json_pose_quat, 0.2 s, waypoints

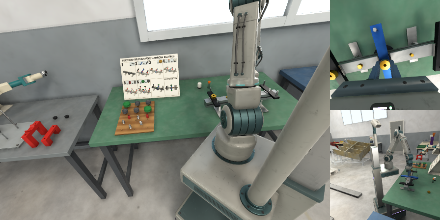R 174 -397 923, 0 0 -100, -78 -63 0, 27. Base. Camera -33 451 1451, 56 -54 -63, -74 -66 -9
{"arm": {"position": [0.174, -0.397, 0.923], "rotation": [0.002, 0.902, -0.433, 0.000], "gripper": 0.027}, "base": [0.000, 0.000, 0.000]}

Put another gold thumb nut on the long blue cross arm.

{"arm": {"rotation": [0.002, 0.779, -0.627, -0.001], "gripper": 0.001}}
